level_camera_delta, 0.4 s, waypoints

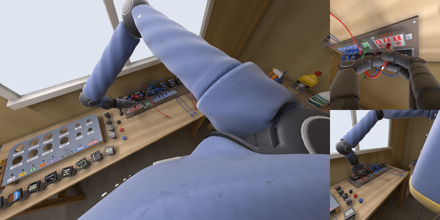R -282 729 531, 22 81 55, -97 26 1, 0, tips 0 -13 159, 15 0 158, -15 13 161. Base. Head -24 57. Camera 868, 0 84 55, 100 0 0

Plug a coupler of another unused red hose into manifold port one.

R482535522503502499500t500508495i500498499m500490496 B500500500 E501500
